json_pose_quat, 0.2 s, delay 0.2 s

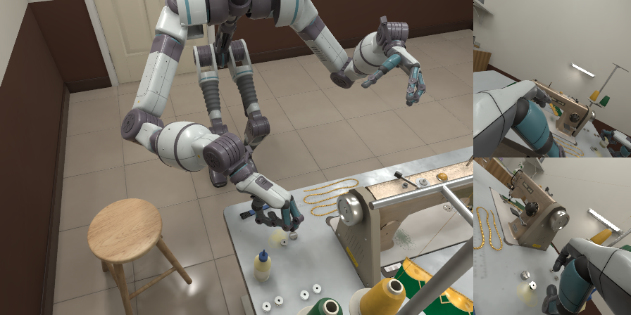R 944 -134 74, 41 6 -91, 69 63 35, 19, tips 24 31 133, 25 85 135, 8 54 93. L 675 320 245, 45 -76 -46, -89 -44 -15, 119, tips 21 13 152, 30 -130 154, 6 -130 154. Camera 1367 -374 847, -66 20 -72, 29 96 0
{"right": {"position": [0.944, -0.134, 0.074], "rotation": [0.180, 0.416, 0.884, 0.116], "gripper": 0.019, "thumb": [0.024, 0.031, 0.133], "index": [0.025, 0.085, 0.135], "middle": [0.008, 0.054, 0.093]}, "left": {"position": [0.675, 0.320, 0.245], "rotation": [0.217, 0.703, -0.485, 0.472], "gripper": 0.119, "thumb": [0.021, 0.013, 0.152], "index": [0.030, -0.130, 0.154], "middle": [0.006, -0.130, 0.154]}}

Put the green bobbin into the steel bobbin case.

{"right": {"position": [0.949, -0.130, 0.072], "rotation": [0.184, 0.411, 0.886, 0.114], "middle": [0.008, 0.055, 0.093]}, "left": {"rotation": [0.217, 0.703, -0.485, 0.473]}}
